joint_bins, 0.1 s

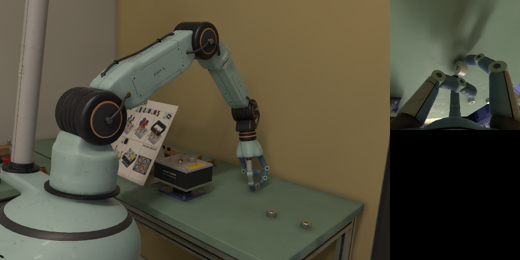R joints -1 48 79 -18 46 104, 574 -43 22, 0 -22 -98, 0 -98 22, 43, tips 0 28 102, 26 15 146, -26 15 146. Torso joints 268. Base. Camera -478 -728 472, 72 66 -22, 68 -73 5

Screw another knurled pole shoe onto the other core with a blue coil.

123 131 127 111 134 146 76 128 128 128 128 128 128 128 128 128 128 128 128 128
